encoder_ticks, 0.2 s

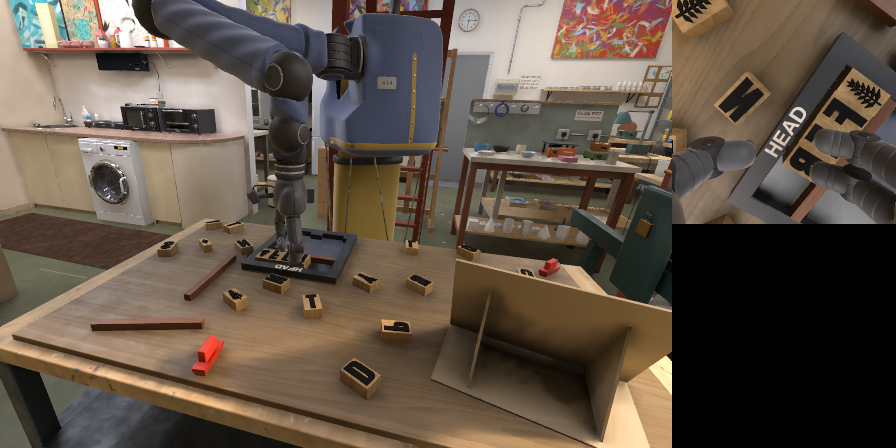R joints 102 61 -121 108 -70 0 -47, 679 -460 942, -1 -1 -100, -100 -4 1, 46, tips 0 -35 159, 15 34 160, -15 34 160. Torso joints 803. Base. Camera 1318 -523 1266, -90 23 -36, 24 97 3
3213,2738,676,3272,1252,2044,1515,46,0,-35,159,15,34,160,-15,34,160,803,0,0,2048

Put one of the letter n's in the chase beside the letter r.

3226,2728,655,3236,1266,2063,1275,47,0,-35,159,15,34,160,-15,33,160,803,0,0,2048
